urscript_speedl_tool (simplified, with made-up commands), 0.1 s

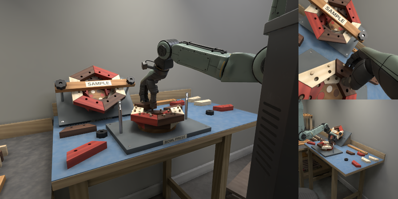R -3 183 742, -1 100 0, -47 -1 88, 38, tips 19 27 149, 31 84 150, 9 85 150, -13 51 67. Base. Camera 281, 0 22 98, 100 1 0

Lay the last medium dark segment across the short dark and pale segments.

speedl(in_tool([-0.001, -0.002, 0.028, 0.00, 0.00, 0.00]), a=5)
rq_move(204)
set_thumb([0.000, 0.000, 0.000])
set_index([0.000, 0.000, 0.000])
set_middle([0.000, 0.000, 0.000])
set_ring([0.000, 0.000, 0.000])
set_base([0.000, 0.000, 0.00])
